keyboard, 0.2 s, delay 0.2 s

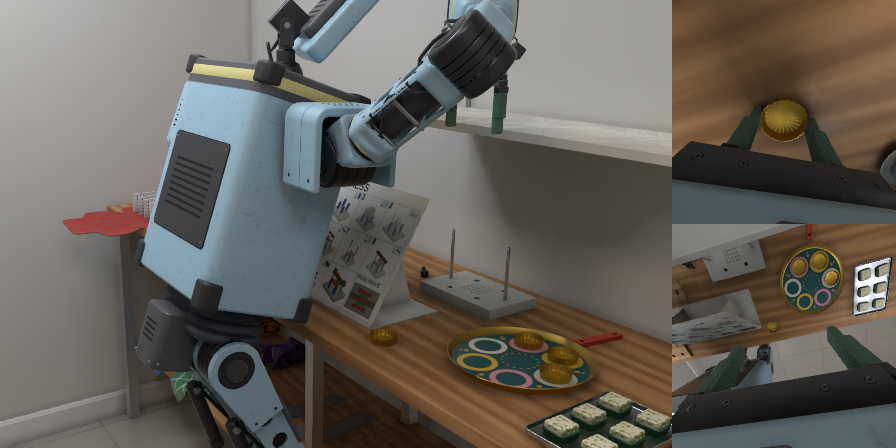R 258 161 1364, 0 100 0, 56 0 -83, 110. L -68 586 2201, 1 100 -1, 5 -1 -100, 58. Base. Camera 603, 0 25 97, 100 -2 0

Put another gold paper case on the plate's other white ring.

L> r23 s5 x2
